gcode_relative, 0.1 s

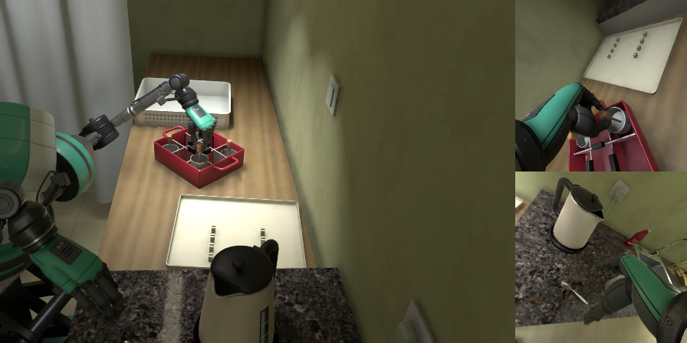R 500 -238 310, 0 0 -100, 100 0 0, 96, tips 15 -12 123, 21 106 124, 4 106 125, -13 107 122, -28 104 102. L 382 555 140, 1 0 -100, -94 33 -1, 5, tips 16 -32 124, 16 -60 125, 7 -45 63, -10 -43 56, -22 -42 51. Base. Camera 880 -678 960, -19 80 -56, 96 28 8

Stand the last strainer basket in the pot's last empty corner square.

T2 G91 G1 X0.1 Y0.2 Z-9.0 A0.0 B0.0 C0.0 S0.0
